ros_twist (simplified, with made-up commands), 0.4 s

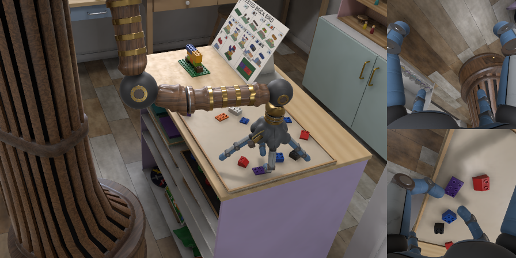R 203 -713 833, 0 0 -100, 87 50 0, 44, tips 0 -32 163, 146 0 157, 0 31 163, -146 0 158. L 429 492 641, 0 0 -100, 85 -53 0, 195, tips 0 110 179, 110 0 179, 0 -110 179, -110 0 179. Base. Camera -848 -930 1787, 71 33 -62, 46 -89 5

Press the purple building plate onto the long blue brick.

right_twist: {linear: {x: -0.001, y: 0.000, z: -0.040}, angular: {x: 0.00, y: 0.00, z: 0.00}}
right_gripper: {position: 0.043}
right_thumb: {thumb_x: 0.000, thumb_y: 0.000, thumb_z: 0.000}
right_index: {index_x: 0.000, index_y: 0.000, index_z: 0.000}
right_middle: {middle_x: 0.000, middle_y: 0.000, middle_z: 0.000}
right_ring: {ring_x: 0.000, ring_y: 0.000, ring_z: 0.000}
left_twist: {linear: {x: 0.000, y: 0.000, z: 0.000}, angular: {x: 0.00, y: 0.00, z: 0.00}}
left_gripper: {position: 0.195}
left_thumb: {thumb_x: 0.000, thumb_y: 0.000, thumb_z: 0.000}
left_index: {index_x: 0.000, index_y: 0.000, index_z: 0.000}
left_middle: {middle_x: 0.000, middle_y: 0.000, middle_z: 0.000}
left_ring: {ring_x: 0.000, ring_y: 0.000, ring_z: 0.000}
cmd_vel: {linear: {x: 0.000, y: 0.000}, angular: {z: 0.000}}
